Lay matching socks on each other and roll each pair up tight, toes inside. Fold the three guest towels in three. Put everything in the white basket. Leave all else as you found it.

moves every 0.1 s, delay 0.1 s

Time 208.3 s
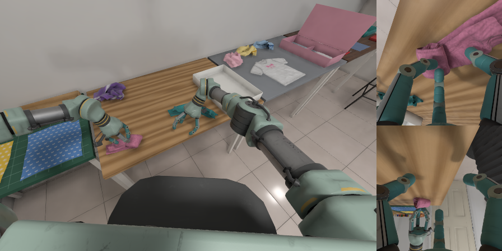C552 R494644363453582468514471405090t500447647i546526646m454526647e548577318 L424646344524597505405525479037t500556647i510494647m490494647e374561287 E503552

L498501499497500513500
L498501499498500511500
hold
hold
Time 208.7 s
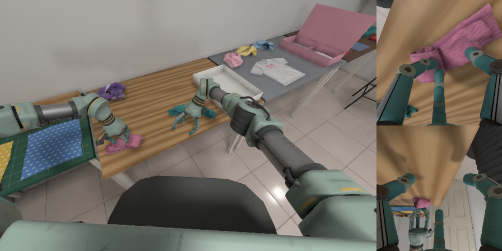C552 R494645363453582468514471405090t500447647i546526646m454526647e548577318 L423647344510599502403510478037t500556647i510494647m490494647e377559292 E503552

hold
hold
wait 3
L502498499
hold
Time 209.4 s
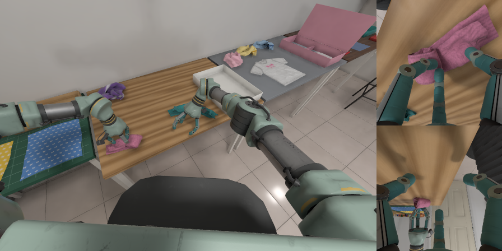C552 R494645363453582468514471405090t500447647i546526646m454526647e548577318 L422647344507600502403507478037t500556647i510494647m490494647e378559292 E503552

hold
L502499498t500508499
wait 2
Lt500504500
L501498499
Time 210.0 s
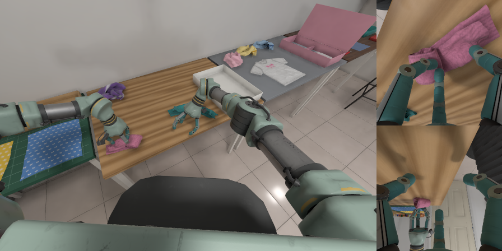C552 R494645363453582468514471405090t500447647i546526646m454526647e548577318 L423647344507600502403507478042t500564646i510494647m490494647e378559293 E503552

Lt500502500
Lt500502500
Lt500502500
Lt500502500
Lt500502500
Lt500502500
Lt500502500
Lt500502500
Lt500502500
Lt500502500
L501497499500501501500t500502500
L501493500499502503500t500502500
L502489501499504506500t500502500
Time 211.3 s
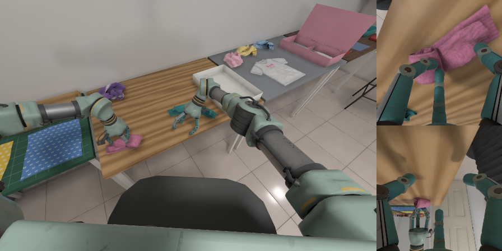C552 R494645363453582468514471405090t500447647i546526646m454526647e548577318 L422647344507600502403507478047t500571646i510494647m490494647e378559293 E503552

L504485502498506509500
L506484502498507512500
L508484502498507515500
L511486502498506517500
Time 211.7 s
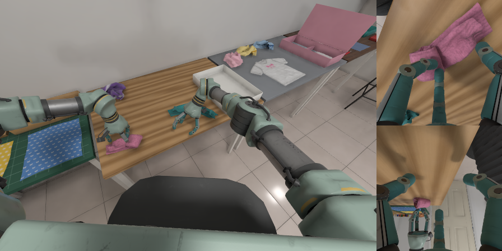C552 R494644363453582468514471405090t500447647i546526646m454526647e548577318 L423644344499600500401499484048t500573646i510494647m490494647e381556296 E503552

L515488502497504518500
L519490502498502519500e542486537
L523491502498500519500e546487537
L524493501498500520500
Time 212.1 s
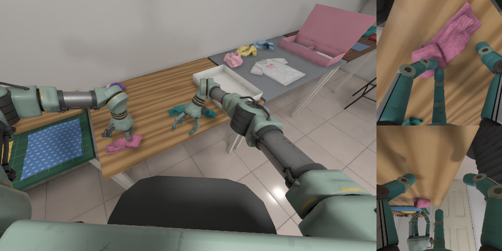C552 R494645363453582468514471405090t500447647i546526646m454526647e548577318 L426640345481598497402481489048t500573646i510494647m490494647e389552305 E503552

L525494501498500520500
L524497501498500519500
L524499501499500517500
L523501501499500516500
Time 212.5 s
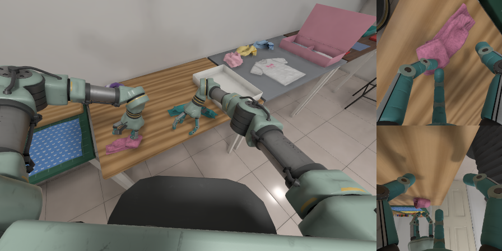C552 R494645363453582468514471405090t500447647i546526646m454526647e547577318 L433639346461592495408461490048t500573646i510494647m490494647e404549316 E503552

L522504500499500515500
L521506500498500515500
L520507500498500514500
L517507500499500512500
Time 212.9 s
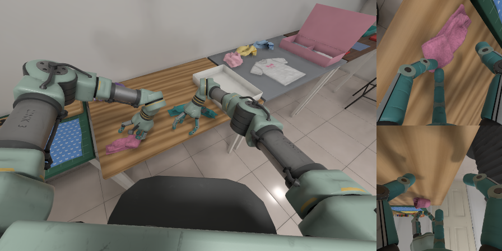C552 R494645363453582468514471405090t500447647i546526646m454526647e547577318 L439640347447584494416446490048t500573646i510494647m490494647e419550322 E503552

L515506500499500509500
L510504500500500507500
L506502499
L503500499
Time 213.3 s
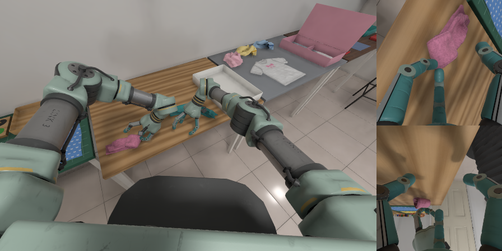C552 R494645362453582468514471405090t500447647i546526646m454526647e547577318 L443642347437578492423437491048t500573646i510494647m490494647e430553325 E503552

hold
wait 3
L500499499
L499499499
hold
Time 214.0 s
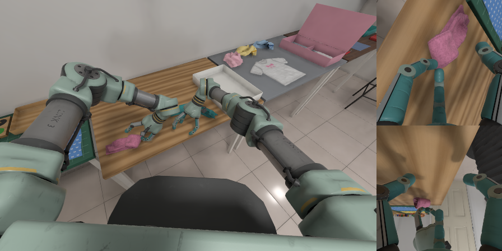C552 R494645363453582468514471405090t500447647i546526646m454526647e547577318 L444643347436576493424435491048t500573646i510494647m490494647e432554326 E503552

hold
L500498499
hold
hold
Lt500493500
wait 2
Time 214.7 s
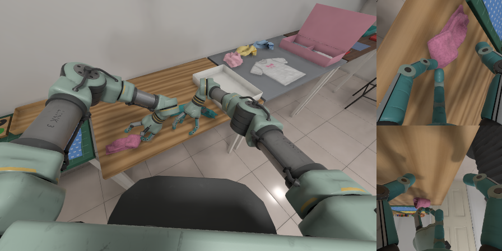C552 R494645362453582468514471405090t500447647i546526646m454526647e547577318 L443643347436576493424435491047t500571646i510494647m490494647e432554325 E503552

hold
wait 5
L501500497500502500500
L501502495500504500500
L501504492500507500500
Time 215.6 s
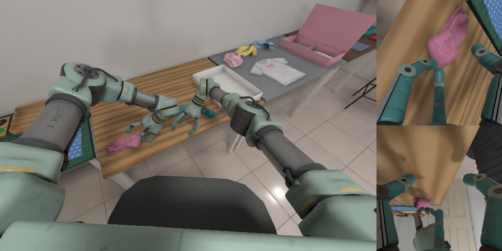C552 R494645362453582468514471405090t500447647i546526646m454526647e547577318 L443643347436576493424436492044t500566646i510494647m490494647e432554325 E503552

L501506491500508501500
L501508490500510501500
L501509490500511501500
L501511492500511501500
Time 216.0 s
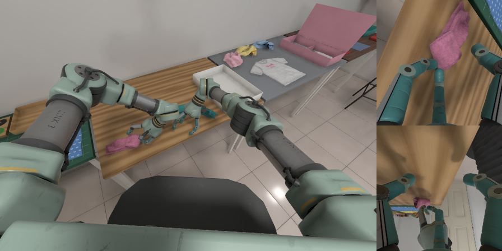C552 R494645362453582468514471405090t500447647i546526646m454526647e547577318 L444645345435576499424435499044t500566646i510494647m490494647e432554325 E503552

L500512494500509501500
L500513496500506501500
L500513498
L499513499500501501500
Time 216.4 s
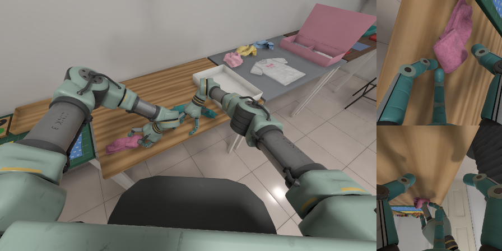C552 R494645363453582468514471405090t500447647i546526646m454526647e547577318 L444649344434575505425434506044t500566646i510494647m490494647e432557325 E503552

L498512499
L496510499500500501500
L494506500
L493503500
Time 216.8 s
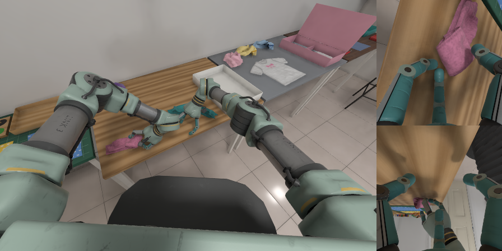C552 R494645363453582468514471405090t500447647i546526646m454526647e547577318 L443653344434575505426434506044t500566646i510494647m490494647e433560325 E503552

L493502500
L495501499
L497500499
hold
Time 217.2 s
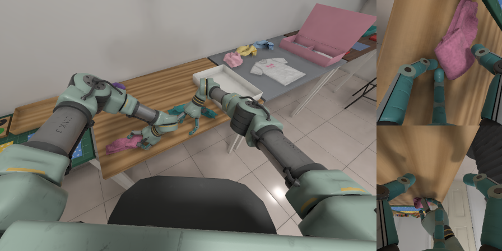C552 R494645363453582468514471405090t500447647i546526646m454526647e547577318 L441654344434575505426433506044t500566646i510494647m490494647e432561325 E503552

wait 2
L500498499t500484500i505497500m495497500
L500498499501500499500t500481500
L499498499t500483500
L499498499501500498500t500488500
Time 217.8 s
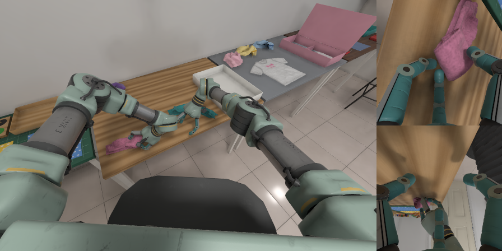C552 R494645363453582468514471405090t500447647i546526646m454526647e547577318 L440654344434575505426433506039t500554647i512493646m488493646e432561325 E503552

L498498499500500497500t500488500
L498498499500500497500t500488500
L497498499500500496500t500488500
L497498499500500496500t500488500
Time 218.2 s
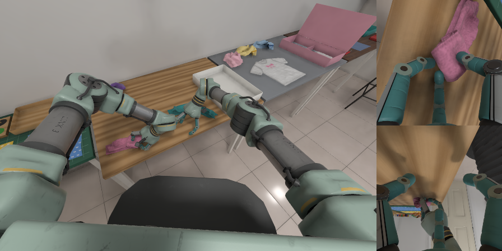C552 R494645363453582468514471405090t500447647i546526646m454526647e547577318 L440654344436576505424435506032t500539647i514492646m486492646e429560324 E503552

L497497499500500496500t500488500
L497497499499500496500t500488500
L498497500499500496500t500495500i499501500m501501500
L498498500499500496500t500497498i492504497m507504497
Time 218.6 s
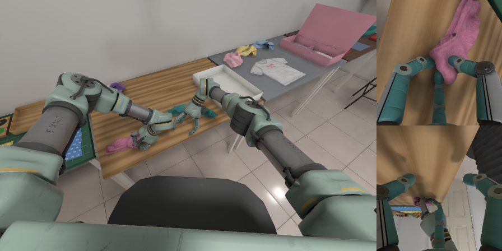C552 R494645363453582468514471405090t500447647i546526646m454526647e547577318 L439654344439579505421439506023t500524647i515492646m486492646e426560324 E503552

L497498500500499496500t500494496i487508494m513508494
L497498500500499496500t500492496i486508493m514508493
L497497500500499495500m510506495
L497496500500499494500
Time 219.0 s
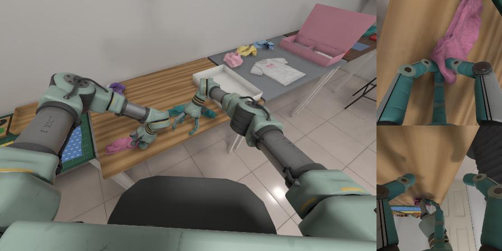C552 R494645363453582468514471405090t500447647i546526646m454526647e547577318 L438654344442582504419442506006t500519644i506497643m494497643e422559323 E503552

L496496500500499493500i494503497
L496495500500498492500
L495495499499498491500
L495495499499498490500i493503497
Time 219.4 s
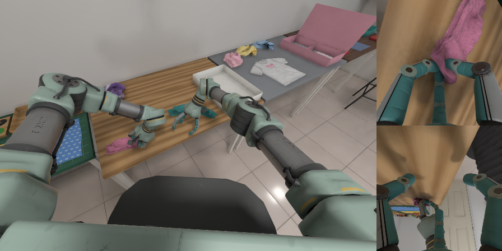C552 R494645363453582468514471405090t500447647i546526646m454526647e547577318 L437653344448585504415448505005t500519644i505497643m494497643e417558321 E503552

L495494499499498489500
L495493500500498488500
L494492500500497487500m507504496
L494492500500497485500
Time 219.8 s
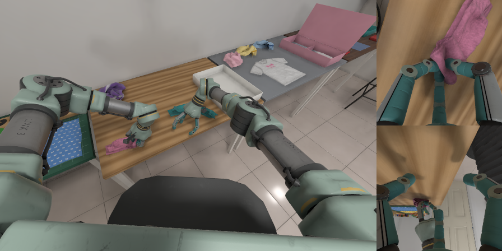C552 R494645363453582468514471405090t500447647i546526646m454526647e547577318 L436652345458591502409458503005t500519644i505498644m494497643e409557318 E503552

L493492500500496484500m507503497
L493492500500496482500t500496499i494503497
L492492499500495481500m506503497
L491492499500495480500i495502497
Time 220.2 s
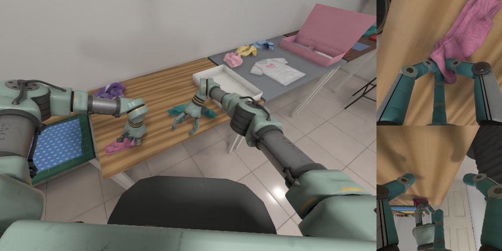C552 R494645363453582468514471405090t500447647i546526646m454526647e547577318 L434650345474596501404474500005t500519644i505497644m494497644e399557312 E503552

L490493499500495480500t500498499i496502498m504502498
L489493499501495479500t500499500i498501499m502501499
L488493499501494479500t500500501i499500500m501500500
L487493498502494478500t500501501i500499501m500500501
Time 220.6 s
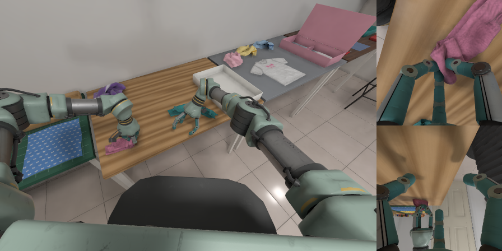C552 R494645363453582468514471405090t500447647i546526646m454526647e547577318 L432648345495600500400495495005t500519645i506497644m494497644e388558303 E503552

L487493497502493478500i501499501m499500501
L487493497503493478500
L487493497503493479500
L488494497503493479500
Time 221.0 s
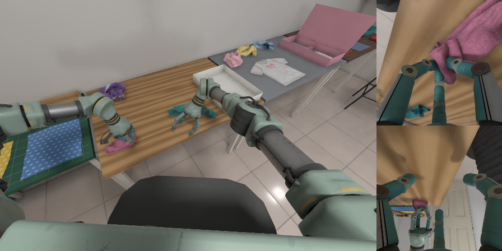C552 R494645363453582468514471405090t500447647i546526646m454526647e548577318 L429647344518598502402518488009t500520646i507496646m493496646e378561292 E503552

L489495496504492480500m500500501
L489495496504492480500
L489495496504492481500
L489495495504492482500
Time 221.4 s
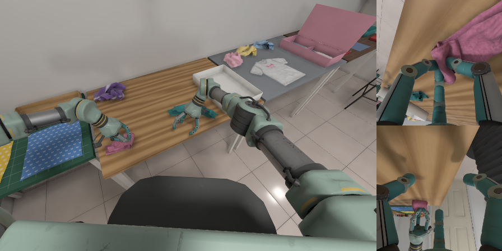C552 R494645363453582468514471405090t500447647i546526646m454526647e548577318 L426645344539592508410539481009t500520646i507496646m492496646e371563282 E503552

L490496495504493483500
L490497495505493485500
L490498495505493486500
L491498495504494487500
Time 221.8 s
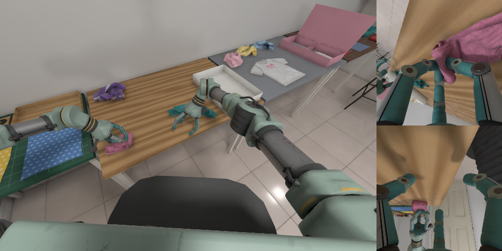C552 R494644363453582468514471405090t500447647i546526646m454526647e548577318 L423644343554583516421556477009t500520646i507496646m492496647e368565274 E503552

L491499494504494487500
L492498495504494488500
L492499494504494489500
L492499495504495491500
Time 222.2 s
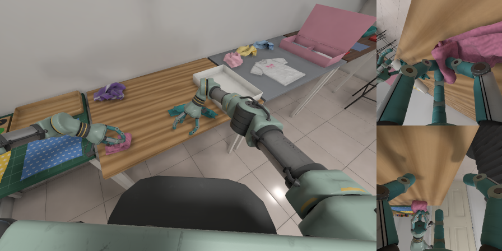C552 R494645363453582468514471405090t500447647i546526646m454526647e548577318 L420644342564574523431568475009t500520646i507496646m492496647e365567268 E503552

L494499496
L497498498502498497500
hold
L501498499
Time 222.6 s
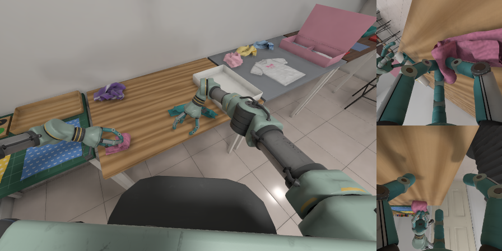C552 R494644363453582468514471405090t500447647i546526646m454526647e548577318 L418644341568568528437574474009t500520646i507496646m492496647e365568265 E503552

hold
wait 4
L502498498
hold
hold
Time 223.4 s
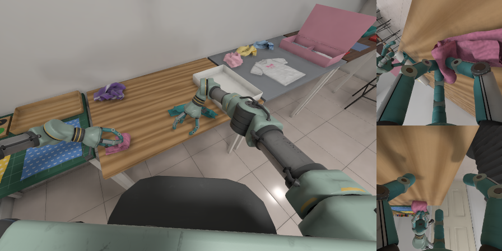C552 R494645363453582468514471405090t500447647i546526646m454526647e548577318 L418644341568567529438574474009t500520646i507496646m492496647e364568265 E503552

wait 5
Lt500503501i503498501m498499500
Lt500506500
Lt500509502
Lt500509502
Lt500509502
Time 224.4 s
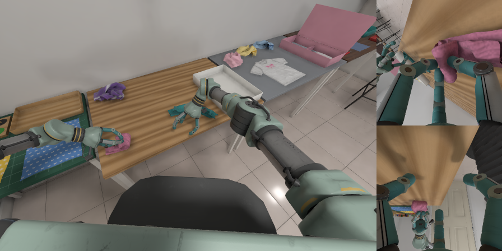C552 R494645363453582468514471405090t500447647i546526646m454526647e548577318 L418644341568567529438574474016t500526647i510494647m491495647e364568265 E503552

Lt500509502
Lt500510501
Lt500510501
Lt500510501
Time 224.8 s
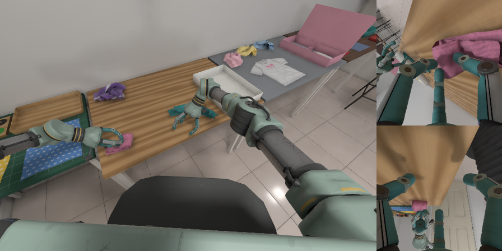C552 R494645363453582468514471405090t500447647i546526646m454526647e548577318 L418644341568567529438574474024t500537649i510494647m491495647e364568265 E503552

Lt500510500
Lt500509500
Lt500508499
Lt500508499
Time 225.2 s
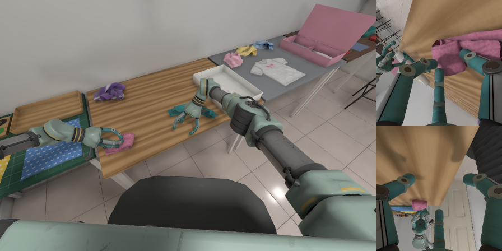C552 R494645363453582468514471405090t500447647i546526646m454526647e548577318 L418644341568567529438574474032t500549650i510494647m491495647e364568265 E503552

Lt500507499
Lt500507499
Lt500507499
L501499499499500501500t500507499
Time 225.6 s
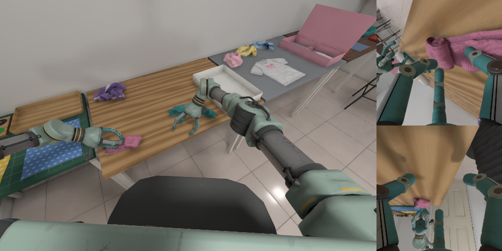C552 R494645363453582468514471405090t500447647i546526646m454526647e548577318 L418644341568567529438574474037t500556649i510494647m491495647e364568265 E503552

L500499499498500504500t500507499
L500499499497500507500t500507499
L500499499496501511500
L499498500494501514500t500505499
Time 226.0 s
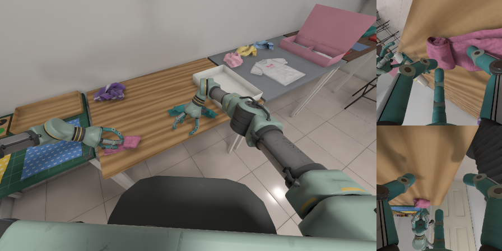C552 R494644363452582468513471405090t500447647i546526646m454526647e547577318 L418643343567570527435572474039t500560648i510494647m491495647e363567268 E503552

L500498500493500516500
L500497500493500518500e505489518
L501498500493499519500
L501497500493499519500t500501500
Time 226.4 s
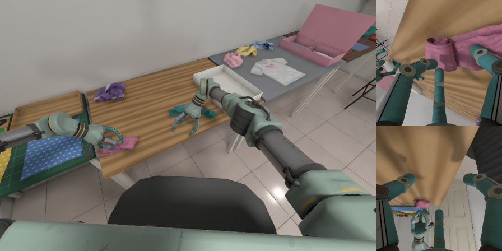C552 R494645363453582468514471405090t500447647i546526646m454526647e548577318 L417644341555581522426559469042t500564647i510494647m490495647e365564268 E503552

L501497499492499520500
L501498499492499520500
L502498500492499520500
L502498500492498520500
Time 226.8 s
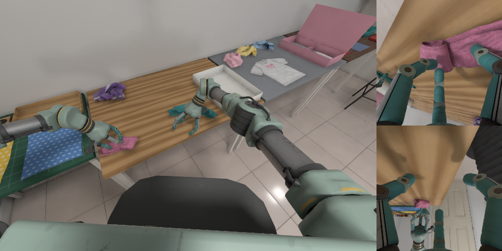C552 R494644363452582468513471405090t500447647i546526646m454526647e547577318 L417644343537592514415540466043t500565647i510494647m490495647e365561276 E503552

L503497501492498519500
L503497501492498519500
L504497501492499519500
L504496500492499520500e524491537
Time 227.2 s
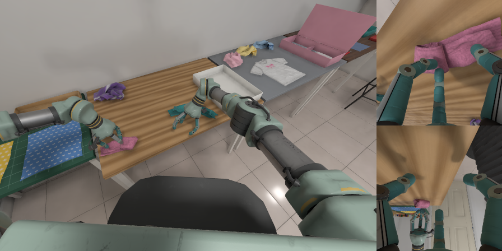C552 R494644363452582468513471405090t500447647i546526646m454526647e547577318 L416644343518598507410519461043t500565647i510494647m490495647e369559284 E503552

L505494501492500520500
L506491501492500520500
L507489502492500520500
L508490502492500518500
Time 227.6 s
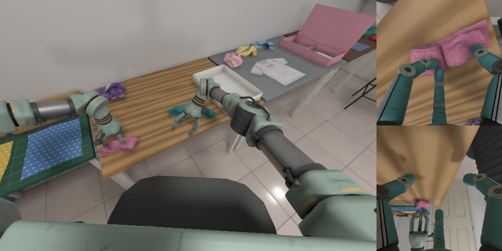C552 R494645363453582468514471405090t500447647i546526646m454526647e548577318 L417643341497600498409496459043t500565647i510494647m490495647e377556292 E503552

L508493503493500516500
L509496504494500514500
L510498504494500513500
L512498504495500512500
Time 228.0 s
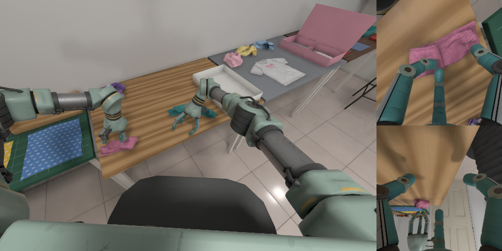C552 R494644363453582468514471405090t500447647i546526646m454526647e548577318 L419641342479597490411477460043t500565647i510494647m490495647e386554302 E503552

L514499504495500512500
L515499504495500511500
L515500505495500511500
L514499505496500510500
